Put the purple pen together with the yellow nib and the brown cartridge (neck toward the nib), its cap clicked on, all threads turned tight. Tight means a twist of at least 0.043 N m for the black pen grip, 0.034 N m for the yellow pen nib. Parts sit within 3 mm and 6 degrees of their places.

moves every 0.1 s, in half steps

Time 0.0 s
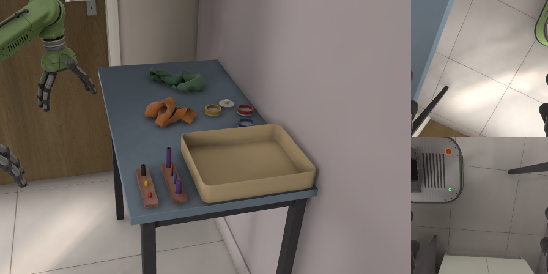C532 R400646418502599514591493540126t518426647i518574647m482574647r482426647e345617364 L408663545511599499423508436126t518574647i518426647m482426647r482574647e348621493

R499500498 L499498498
B503501500
B511504500
B522507500
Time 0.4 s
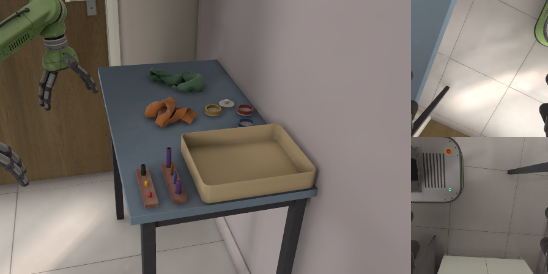C532 R401646419502599514591492540126t518426647i518574647m482574647r482426647e347617366 L409662547512599499423508436126t518574647i518426647m482426647r482574647e350621495

B533510500
B542513500
B547516499
B551517499
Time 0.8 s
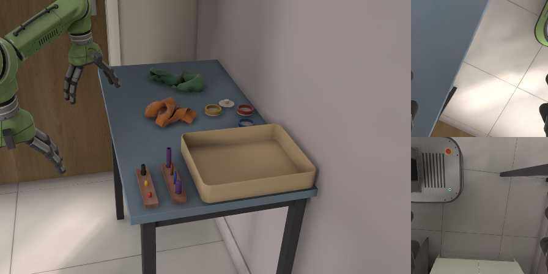C532 R415646430502599514592493540126t518426647i518574647m482574647r482426647e361617377 L423662558511599499423508436126t518574647i518426647m482426647r482574647e364621506

R498498501 B552517500
B550516500
L495496496 B545515500
B539512500
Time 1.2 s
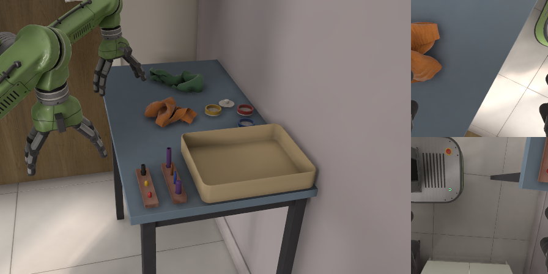C532 R434646446502599514592493540126t518426647i518574647m482574647r482426647e379617392 L442663573511599498423508436126t518574647i518426647m482426647r482574647e382621521

B531510500
B521507499
B510503499
hold
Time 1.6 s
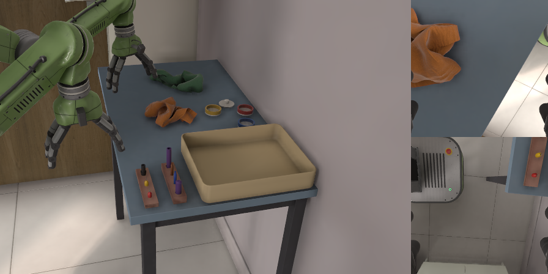C532 R442646452502599513592493539126t518426647i518574647m482574647r482426647e386617398 L450663580511599498423508436126t518574647i518426647m482426647r482574647e390621527

hold
hold
hold
hold
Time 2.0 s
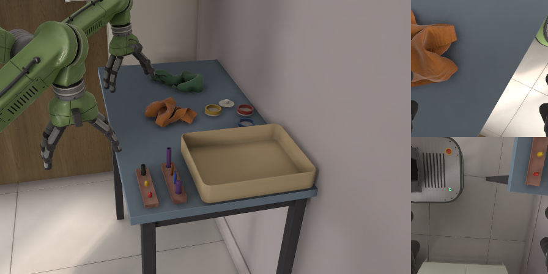C532 R441646451502599514592493539126t518426647i518574647m482574647r482426647e386617398 L449662578511599499423508436126t518574647i518426647m482426647r482574647e390621527

hold
hold
hold
hold
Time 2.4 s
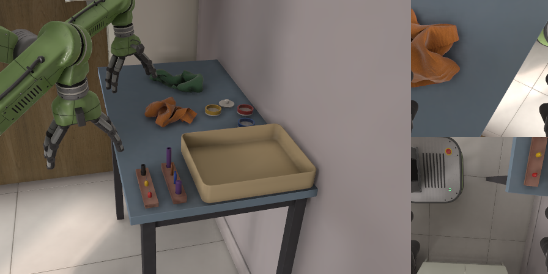C532 R441646452502599514592493539126t518426647i518574647m482574647r482426647e387617398 L450663579511599499423508437126t518574647i518426647m482426647r482574647e390621527

hold
hold
hold
hold
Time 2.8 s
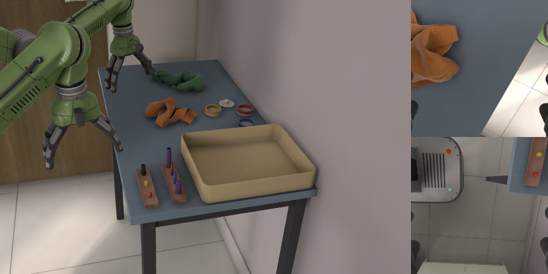C532 R441646451502599514592493539126t518426647i518574647m482574647r482426647e387617398 L449663579511599499423508436126t518574647i518426647m482426647r482574647e390621527

hold
hold
hold
hold
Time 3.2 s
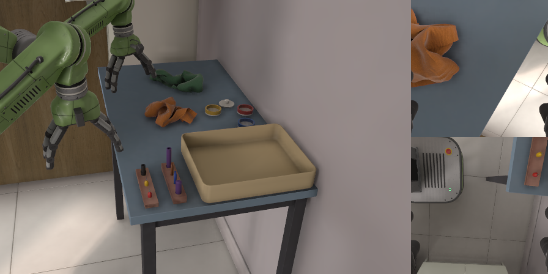C532 R441646451502599514592493539126t518426647i518574647m482574647r482426647e387617398 L449663579511599499423508436126t518574647i518426647m482426647r482574647e390621527

hold
L509500484t500499500i500501500m500501500r500499500
L519500466498500499500t500493500i500507500m500507500r500493500
L529496440495500496500t500488500i500512500m500512500r500488500
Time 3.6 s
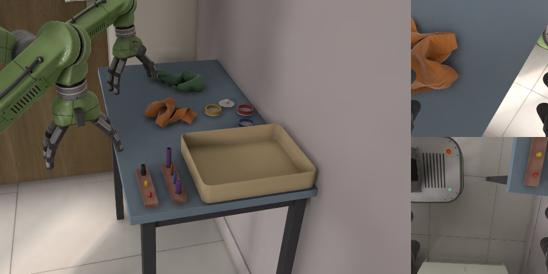C532 R441646452502599514592493539126t518426647i518574647m482574647r482426647e387617398 L452663575511599498423508436126t518571647i518429647m482429647r482571647e390621526

L538494417490498491500t500489500i500511500m500511500r500489500
L545490401484498485500t500492500i500511500m500511500r500489500
L547490395477498480500t500494500i500511500m500511500r500489500
L547490395471496479500t500495500i500511500m500511500r500489500
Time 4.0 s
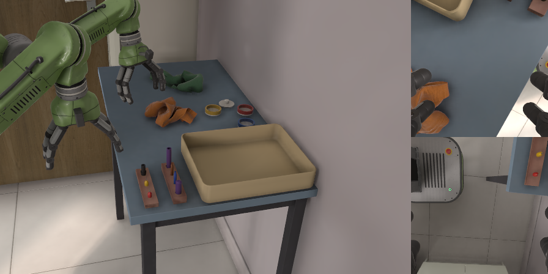C532 R441646451502599514592493539126t518426647i518574647m482574647r482426647e387617398 L463661552523596485425508434096t518557647i518446647m482446647r482554647e388622519

L547490395468496476500t500495500i500511500m500511500r500489500e482514476
L547490395464496472500t500493500i500511496m500511496r500489496e480520477
L547492395464496472500t500492500i500511492m500511492r500489492
L547492395464496474500t500491500i500512486m500512486r500488486
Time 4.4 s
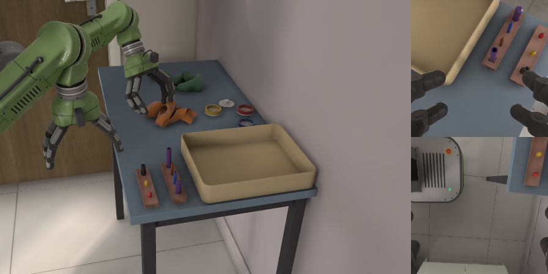C532 R441646451502599514592493539126t518426647i518574647m482574647r482426647e387617398 L474659529541584464429505430072t518548647i518461641m482461641r482539641e385625514

L545492393466498475500t500491496i500512488m500512488r500488488
L547494395471498479500t500491492i500511492m500511492r500489492
L546498397474498482500t500491489i500510497m500510497r500490497
L541498406481498486500t500489488i500510499m500510499r500491499
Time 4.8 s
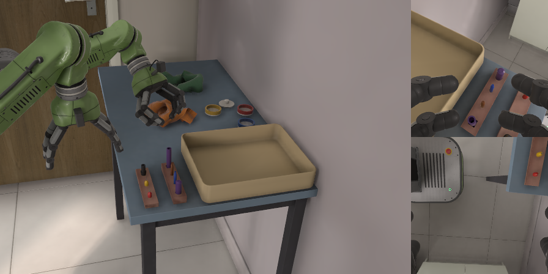C532 R441646451502599514592493539126t518426647i518574647m482574647r482426647e387617398 L485658506553568449430500428045t518536637i518475631m482475631r482525631e382628509

L535502421488498490500t500490492i500505500m500505500r500495500
L523506446494500494500t500492496i500505500m500505500r500495500
L511510470t500494499i500505500m500505500r500495500
L504510487t500495499
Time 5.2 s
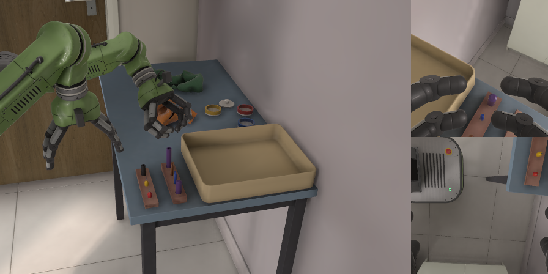C532 R441646451502599514592493539126t518426647i518574647m482574647r482426647e387617398 L490659495555565447430500428027t518525631i518482631m482482631r482519631e382630506

L499508498t500493500r500497500
L498504501t500494500
Lt500495500
Lt500499499i500503499m500503499r500497499
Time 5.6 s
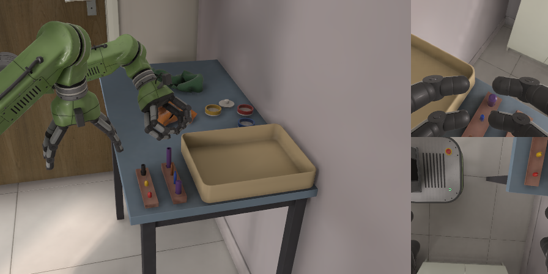C532 R441646451502599514592493539126t518426647i518574647m482574647r482426647e387617398 L490660495555564447430500428019t518518631i518483631m482483631r482516631e382630506

Lt500496497i500508496m500508496r500492496
Lt500499500i500499500m500499500r500501500
Lt500499501i500497501m500497501r500503501
hold
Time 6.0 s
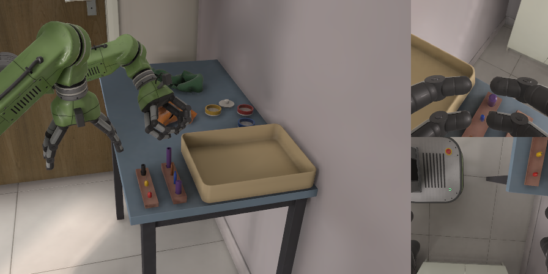C532 R441646451502599514592493539126t518426647i518574647m482574647r482426647e387617398 L490660495555564447431500428016t518516630i518485630m482485630r482515630e382630506

L496496499
hold
hold
hold
L498516508
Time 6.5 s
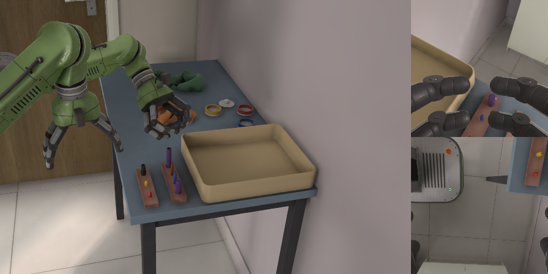C532 R441646451502599514592493539126t518426647i518574647m482574647r482426647e387617398 L490660495555564447431500428017t518516631i518484630m482484630r482516630e382630506

L498538514
L499568518
L499590518
L498592514
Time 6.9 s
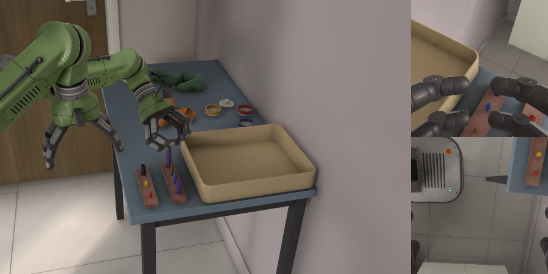C532 R441646451502599514592493539126t518426647i518574647m482574647r482426647e387617398 L490674499555564446430500428017t518516631i518484630m482484630r482516630e383632507

L498582508
L498562501
L496540499
L496522499
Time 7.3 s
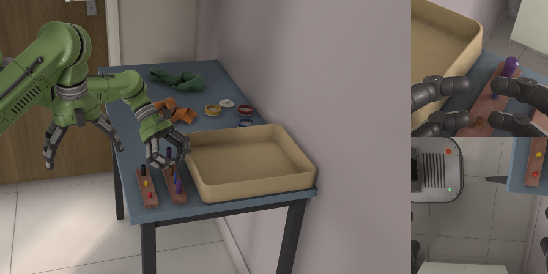C532 R441646451502599514592493539126t518426647i518574647m482574647r482426647e387617398 L490688500555564447430500428017t518516631i518484630m482484630r482516630e384634508

L498512499
hold
hold
hold
hold
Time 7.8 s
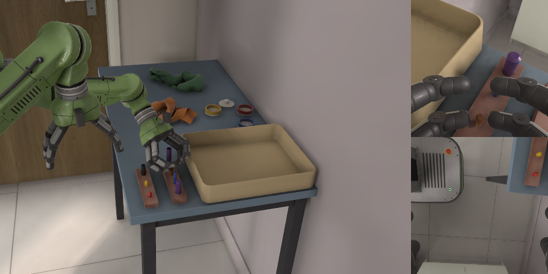C532 R441646451502599514592493539126t518426647i518574647m482574647r482426647e387617398 L490690500555564447431500428017t518516631i518484630m482484630r482516630e384635508

L497498497t500496500i500502500m500502500r500498500
Lt500494500i500505500m500505500r500495500
L499500498
Lt500496500i500505500m500505500r500495500
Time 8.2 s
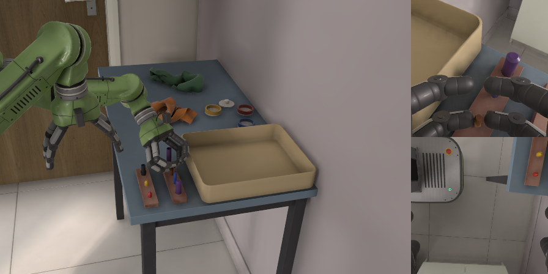C532 R441646451502599514592493539126t518426647i518574647m482574647r482426647e387617398 L490690500555564447431500428007t518511631i518488630m482488630r482512630e384635508

Lt500497500i500505500m500505500r500495500
Lt500497500i500505500m500505500r500495500
Lt500497500i500505500m500499500r500501500
Lt500496500i500504500r500501499
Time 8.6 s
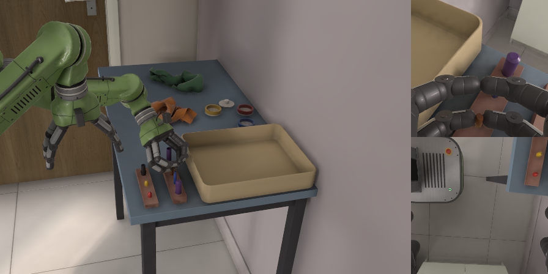C532 R441646451502599514592493539126t518426647i518574647m482574647r482426647e387617398 L490690500555564447431500428000t518508631i518493631m482489631r482511631e384635508

L498496499t500500499i500501499m500504498r500496498
L498484499t500500498i500502498m500506498r500494498
L498470499r500495498
L498456501t500499498i500503498m500506497r500494497
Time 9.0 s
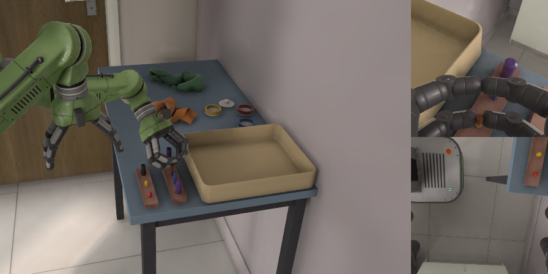C532 R441646451502599514592493539126t518426647i518574647m482574647r482426647e387617398 L490686500555564447431500428000t518508630i518494630m482490631r482510631e383634508

L496442505t500499500i500502499m500505498r500495498
L493426517i500501499m500504498r500496498
L491418529
L491432537
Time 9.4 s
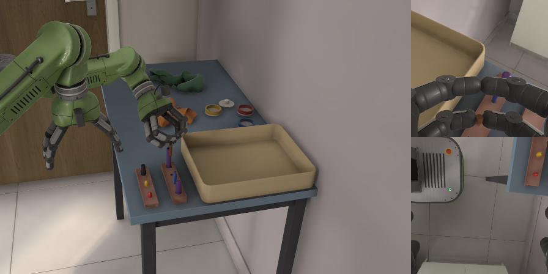C532 R441646451502599514592493539126t518426647i518574647m482574647r482426647e387617398 L489672503555564447431500428000t518507630i518494630m482490631r482510631e382632508

L489456536
L492484527
L495506515
L496510505
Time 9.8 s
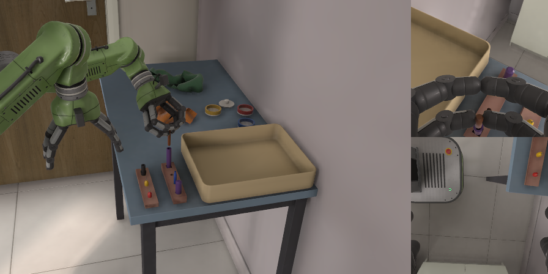C532 R441646451502599514592493539126t518426647i518574647m482574647r482426647e387617398 L487668510555564447431500428000t518507630i518494629m482490631r482510631e383630510

L498508499
hold
hold
hold
L498504499
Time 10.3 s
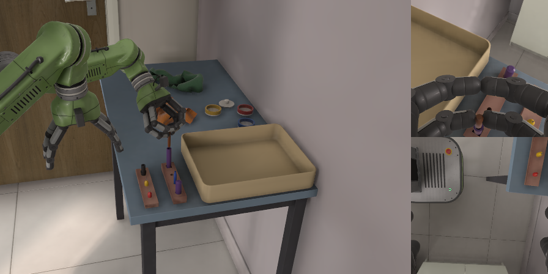C532 R441646451502599514592493539126t518426647i518574647m482574647r482426647e387617398 L487669509555564447431500428000t518507630i518494629m482490631r482510631e383631510

L498508499
L498512499
L496514499
L496522499
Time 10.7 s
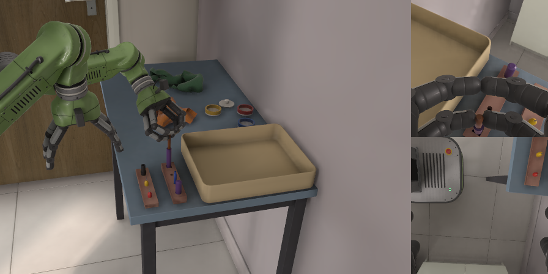C532 R441646451502599514592493539126t518426647i518574647m482574647r482426647e387617398 L487671509555564447430500428000t518507630i518494629m482490631r482510631e383631510

L498530499
L498532499
L498528499
L498516499
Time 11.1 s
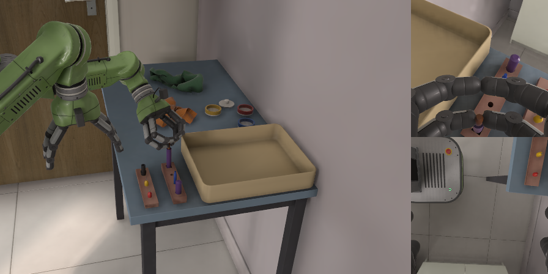C532 R441646451502599514592493539126t518426647i518574647m482574647r482426647e387617398 L487678509555564447430500428000t518507630i518494629m482490631r482510631e383632510

hold
hold
hold
L498500499t500501499i500500499m500503498r500497498
Lt500505500i500495500m500498499r500501499
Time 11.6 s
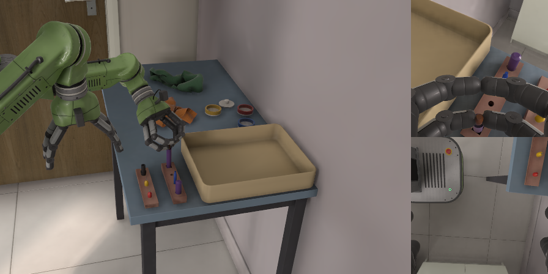C532 R441646451502599514592493539126t518426647i518574647m482574647r482426647e387617398 L487679509555564447431500428000t518507630i518494629m482490631r482510631e383632510

L498500499t500509500i500490501m500493499r500507499
Lt500509501i500489502m500492500r500508500
Li500492501
hold
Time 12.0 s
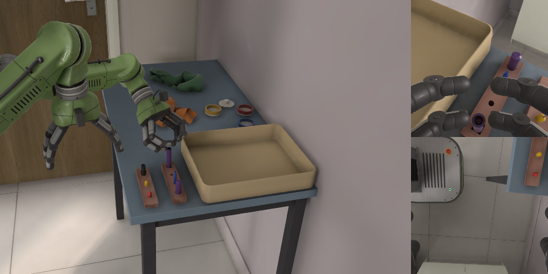C532 R441646451502599514592493539126t518426647i518574647m482574647r482426647e387617398 L487679510555564447431500428018t518517630i518483631m482483631r482517630e383633510

Lt500501500
hold
L494494500
L486486498501500502500
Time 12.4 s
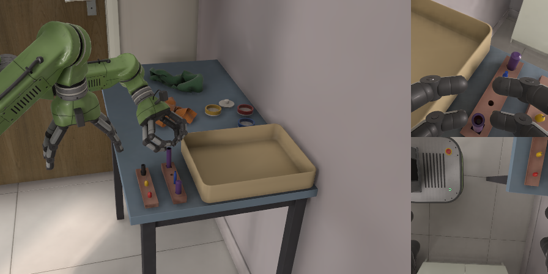C532 R441646451502599514592493539126t518426647i518574647m482574647r482426647e387617398 L487679510555564447431500428021t518518630i518481631m482482631r482518631e383633510

L464488493512500514500
Re500498500 L434502490532500533500e471500479
L417518489549502551500
L421534493564502565500
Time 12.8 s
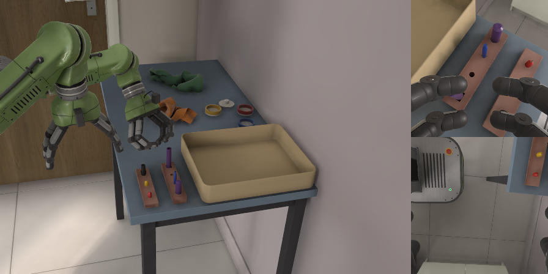C532 R441646451502599514592493539126t518426647i518574647m482574647r482426647e387617398 L474680508538585463430500428021t518518630i518481631m482482631r482518631e378632506

L439548496564500565500
L459560498551500551500
L477562499534500533500
L490550499516500515500
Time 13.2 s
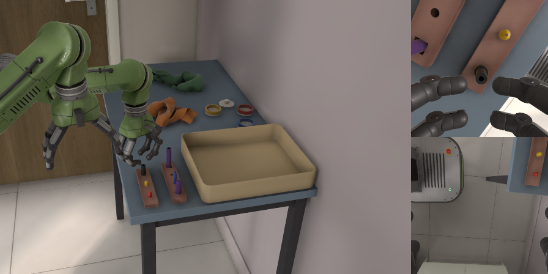C532 R441646451502599514592493539126t518426647i518574647m482574647r482426647e387617398 L463693509502600498430500428021t518518630i518481631m482482631r482518631e385629503

L494532498
L496518501
hold
L498502499
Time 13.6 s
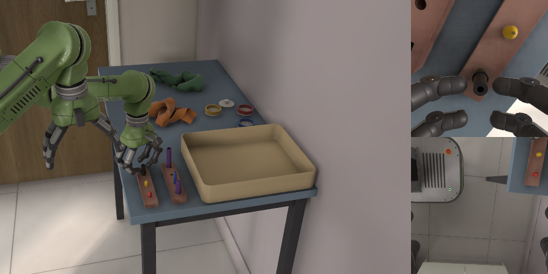C532 R441646451502599514592493539126t518426647i518574647m482574647r482426647e387617398 L463698509500600500430500428021t518518630i518481631m482482631r482518631e386630502

hold
hold
hold
hold
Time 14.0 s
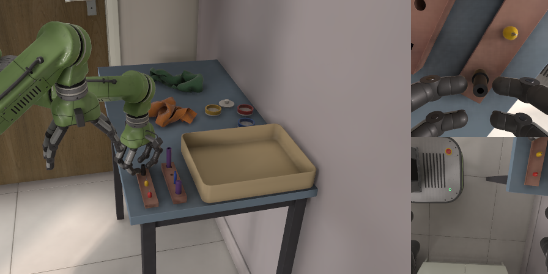C532 R441646451502599514592493539126t518426647i518574647m482574647r482426647e387617398 L463698509500600500430500428021t518518630i518481631m482482631r482518631e386630502

L500498500t500497500i500503500m500503500r500497500
Lt500494500i500505500m500505500r500495500
Li500505500m500505500r500495500
Li500505500m500505500r500495500
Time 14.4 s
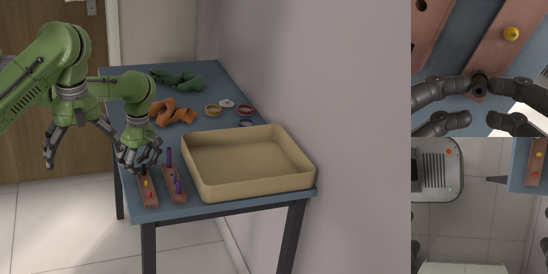C532 R441646451502599514592493539126t518426647i518574647m482574647r482426647e387617398 L463698509500600500430500428012t518513630i518485631m482485631r482514631e386630502

Lt500497500i500505500m500505500r500495500
Lt500502500i500501500m500505500r500495500
Lm500505500r500495500
Lm500505500r500495500
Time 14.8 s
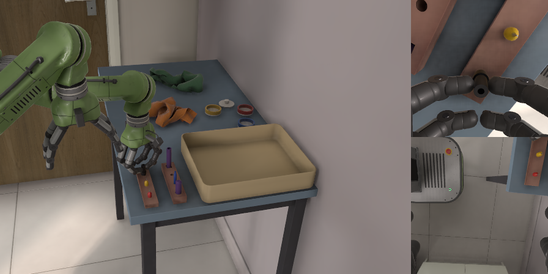C532 R441646451502599514592493539126t518426647i518574647m482574647r482426647e387617398 L463698509500600500430500428011t518515631i518487631m482492631r482508631e386630502

Lt500499499i500502499m500501499r500499499
Lt500495498i500506497m500504497r500497497
Lt500493497i500509495m500507495r500493495
Lt500493497i500510495m500508495r500492495
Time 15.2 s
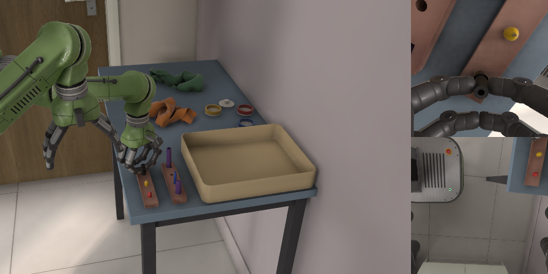C532 R441646451502599514592493539126t518426647i518574647m482574647r482426647e387617398 L463698509500600500430500428007t518512630i518489630m482494629r482506629e386630502

L498496499
L498484499m500508496r500492496
L498468499500494500500
L502452499500470500500
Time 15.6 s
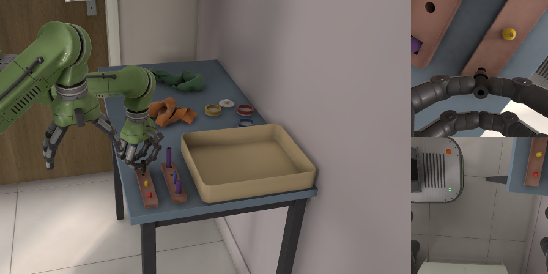C532 R441646451502599514592493539126t518426647i518574647m482574647r482426647e387617398 L464693509500600500434500425007t518512630i518489630m482494629r482506629e386629502

L508442500499442502500
L517444499499424502500
Re500498500 L523454499500414500500e527478502
L529462501500408500500e531478501
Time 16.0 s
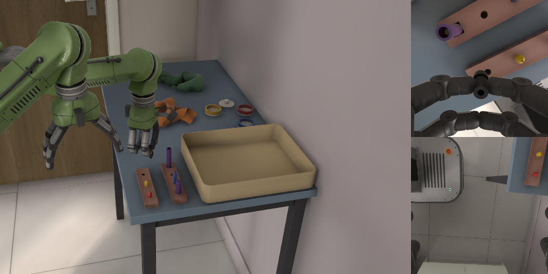C532 R441646451502599514592493539126t518426647i518574647m482574647r482426647e387617398 L468682509500600500487500401007t518512630i518489630m482494630r482506629e390624503

L533466502500410500500e537474503
L541468504500418500500e543472503
L542474507500430500500
L535484509500454500500
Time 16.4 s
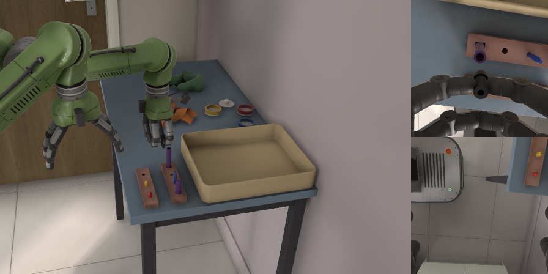C532 R441646451502599514592493539126t518426647i518574647m482574647r482426647e386616398 L477676510500600500543500410007t518512630i518489630m482494630r482506629e399618503

L526494510500478500500
L513502506501492498500
L502506501
hold
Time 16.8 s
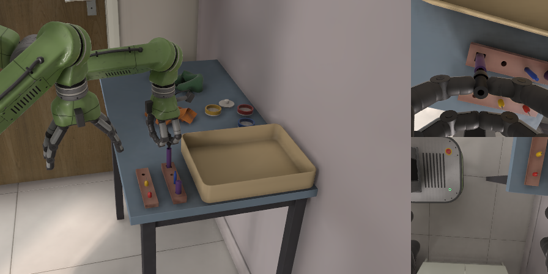C532 R441646451502599514592493539126t518426647i518574647m482574647r482426647e386616398 L480677511500600500548500413007t518512630i518489630m482494630r482506629e403617504

hold
hold
hold
L498504501
L498510501
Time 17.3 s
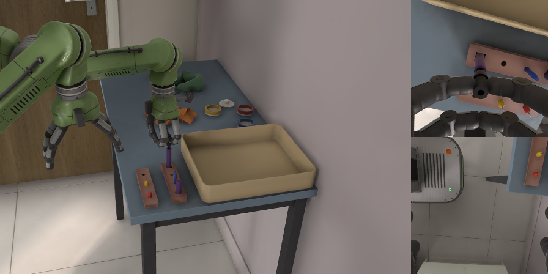C532 R441646451502599514592493539126t518426647i518574647m482574647r482426647e386616398 L480677511500600500548500412007t518512630i518489630m482494630r482506629e403617504

L498512499
L498510499
L498504499500500500500
L498500499
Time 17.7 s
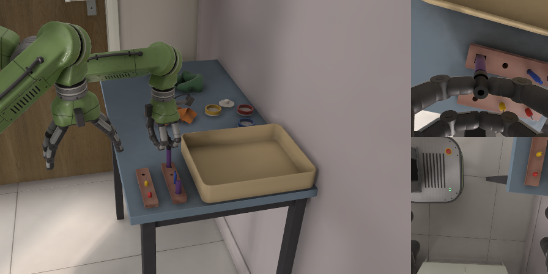C532 R441646451502599514592493539126t518426647i518574647m482574647r482426647e386616398 L480680511500600500548500412007t518512630i518489630m482494630r482506629e403618504

hold
hold
hold
L498502499t500492496i500512494m500510494r500490494
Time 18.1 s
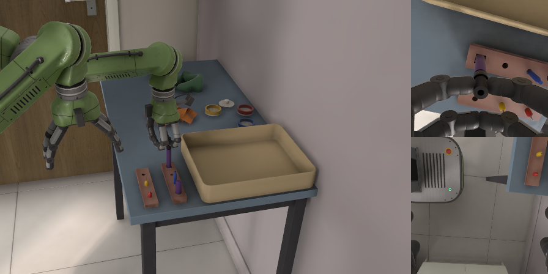C532 R441646451502599514592493539126t518426647i518574647m482574647r482426647e386616398 L480680511500600500548500412007t518512630i518489630m482494630r482506629e403618504

L498504499
L498506501i500513493m500511493r500489493
L496506501500504500500
L495506503499522502500
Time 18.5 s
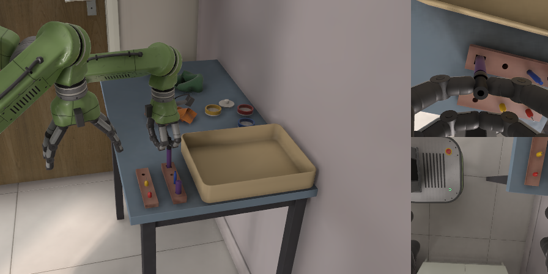C532 R441646451502599514592493539126t518426647i518574647m482574647r482426647e386616398 L480680511501600500545500411007t518512630i518489630m482494629r482506629e403618504

L494506506499548502500
L494506513500578500500
L495506515500600500500
L499506518499610502500
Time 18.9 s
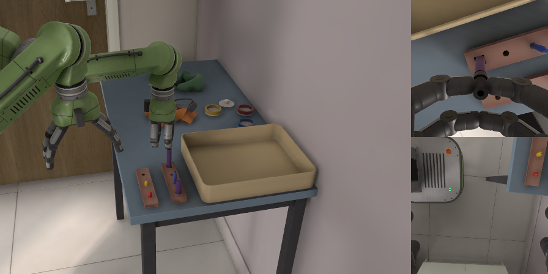C532 R441646451502599514592493539126t518426647i518574647m482574647r482426647e386616398 L480680514501600500485500401007t518512630i518489630m482494629r482506629e402619505

L501504517499612502500e510512507
L505504516499612502500
L509504513500612500500
L512504510500612500500
